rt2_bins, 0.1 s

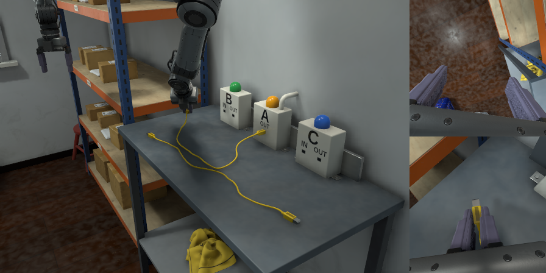R 534 -24 869, 51 39 -76, 61 -80 0, 14. L 269 430 1012, 0 0 -100, 65 -76 0, 94. Base. Camera -359 -939 1337, 67 62 -42, 67 -74 -3

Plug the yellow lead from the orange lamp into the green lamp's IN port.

0 131 120 129 128 128 105 255 128 128 128 128 128 128 0 128 128 128
